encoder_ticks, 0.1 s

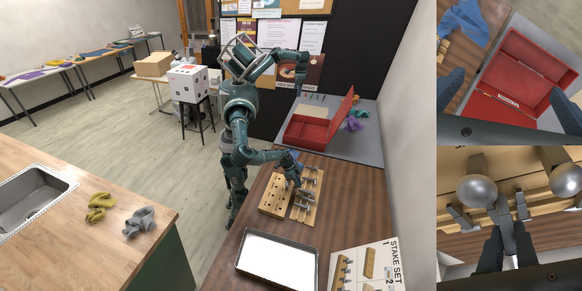R joints 48 86 -82 126 29 -56 83, 392 -398 98, 52 -19 -83, 33 94 -1, 16. L joints 125 32 -95 99 121 -98 68, 402 107 428, 0 0 -100, 0 100 0, 110. Torso joints 504. Base. Camera 121 -1238 1005, -16 78 -61, 99 14 -7
2599,3029,1115,3487,2381,1408,2996,16,3467,2409,961,3175,3427,932,2823,110,504,0,0,2048

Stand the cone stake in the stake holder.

2558,3081,1089,3515,2220,1454,3104,0,3468,2409,961,3175,3427,932,2823,110,504,0,0,2048
